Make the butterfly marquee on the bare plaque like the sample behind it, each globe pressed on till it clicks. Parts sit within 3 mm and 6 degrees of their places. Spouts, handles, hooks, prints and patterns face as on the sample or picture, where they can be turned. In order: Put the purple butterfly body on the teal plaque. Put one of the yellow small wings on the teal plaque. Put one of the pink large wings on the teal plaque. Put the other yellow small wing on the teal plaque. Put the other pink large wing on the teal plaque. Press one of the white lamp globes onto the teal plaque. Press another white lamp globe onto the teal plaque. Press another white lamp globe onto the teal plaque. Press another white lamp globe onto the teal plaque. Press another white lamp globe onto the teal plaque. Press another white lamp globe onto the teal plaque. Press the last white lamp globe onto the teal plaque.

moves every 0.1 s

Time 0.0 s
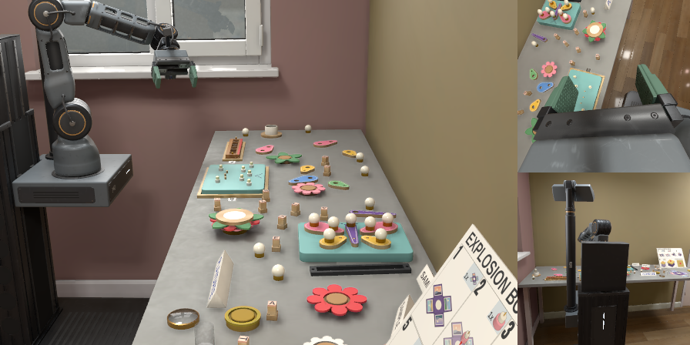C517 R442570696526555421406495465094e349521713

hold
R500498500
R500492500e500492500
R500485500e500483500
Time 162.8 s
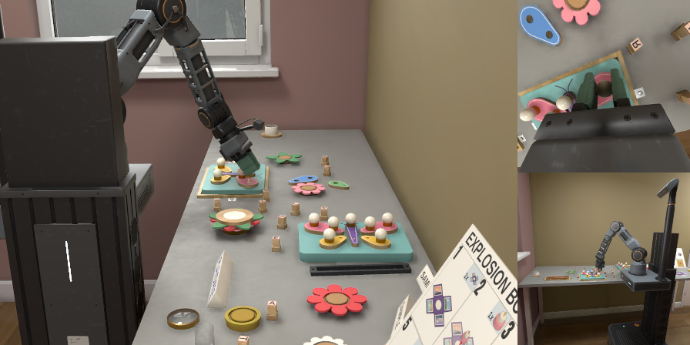C517 R494633683555582487476500403024e439517658

R500506500
R500507500
R500506500
R500506500
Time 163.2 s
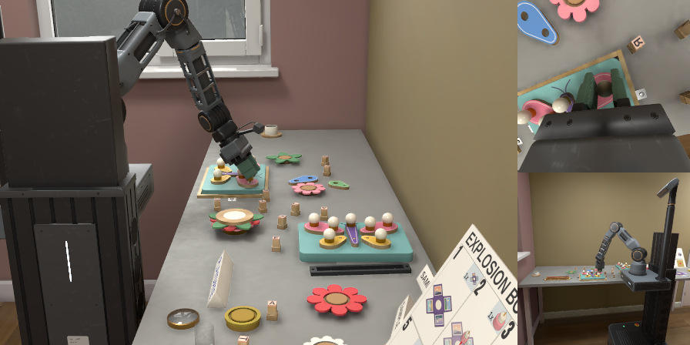C517 R494635683555582487476500403024e440519659

R501510500
R502511500
R502509499
R502511499
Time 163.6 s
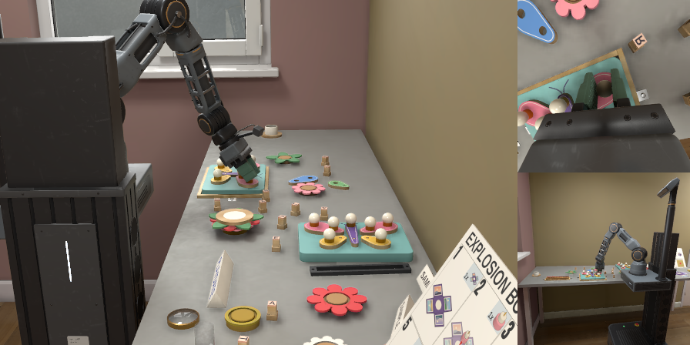C517 R494637683555582487476501403024e441520661

R502512499
R503513499
R503514499
hold
hold
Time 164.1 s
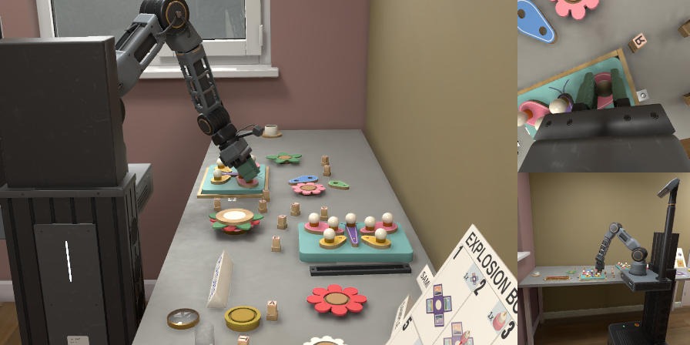C517 R494637683556582487476501403024e441520661

R502506499
R501499500
R501497500
hold
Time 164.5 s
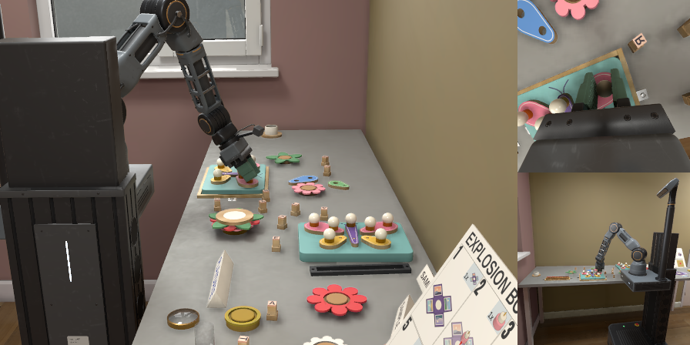C517 R494637683555582487476500403024e440520660

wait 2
R501499500500500500512
R501500500
hold
R501500500
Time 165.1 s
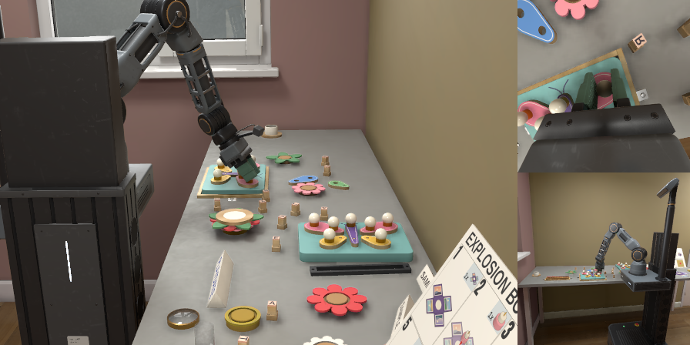C517 R494637683555582486476500403027e441520660

hold
hold
hold
hold
R500489500
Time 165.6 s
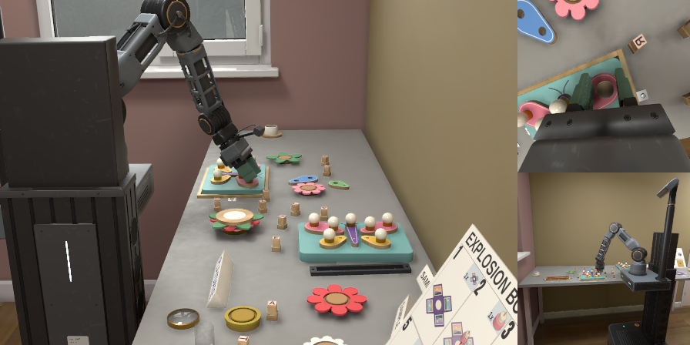C517 R494637683555582486476500403036e441520660

R499475500501500500540
R497464500501500500540
R494458501500500500540
R489457502499500500540
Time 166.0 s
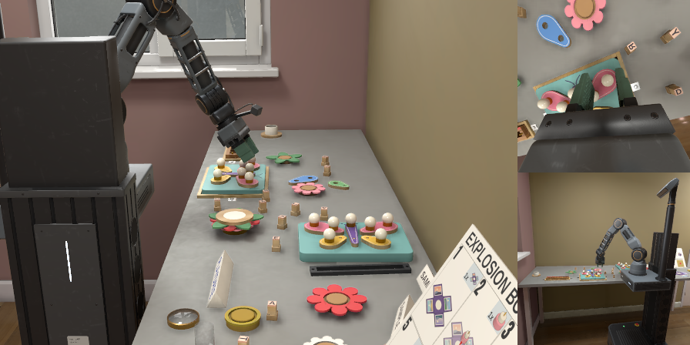C517 R492620684555582487476501403041e434511653

R485460503499500500540
R487469503500500500540
R490479502500501500540
R495490502
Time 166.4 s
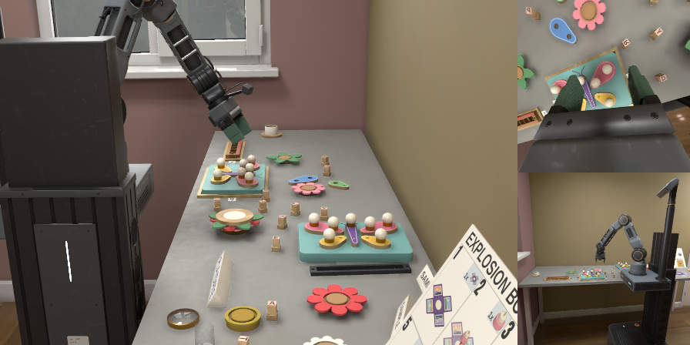C517 R487608685555582487476500403076e424503646

R499497501500500500500
hold
hold
hold
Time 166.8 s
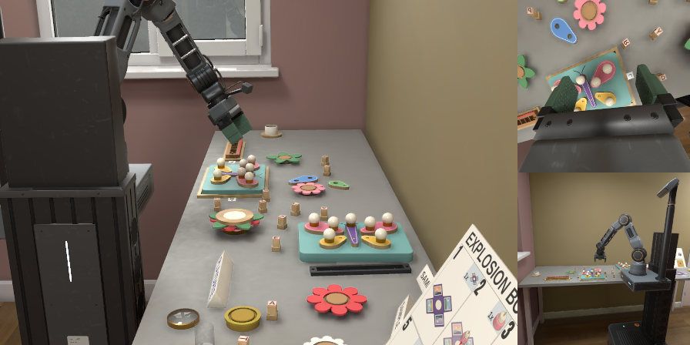C517 R487607685555582487476500403094e424503646

hold
hold
hold
hold
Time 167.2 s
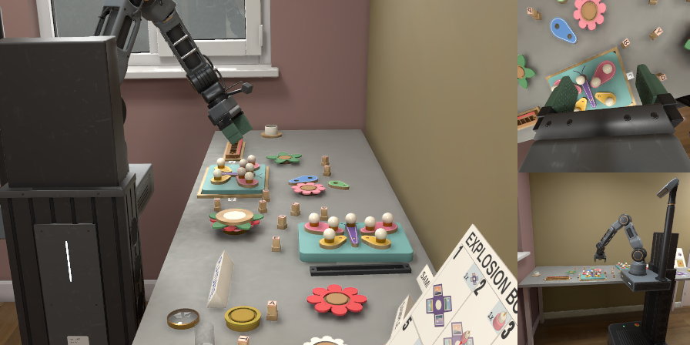C517 R487607685555582487476500403094e424503646

hold
hold
hold
hold
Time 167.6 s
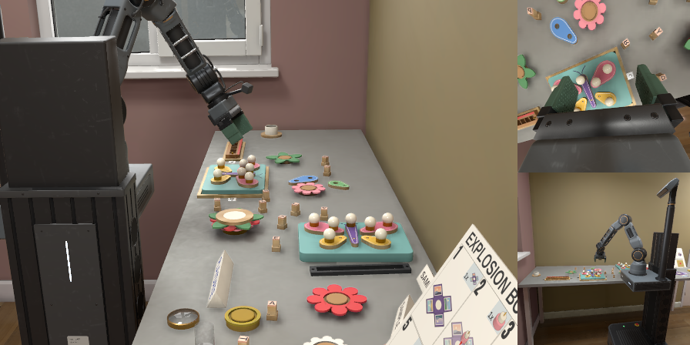C517 R487607685555582487476500403094e424503646

done
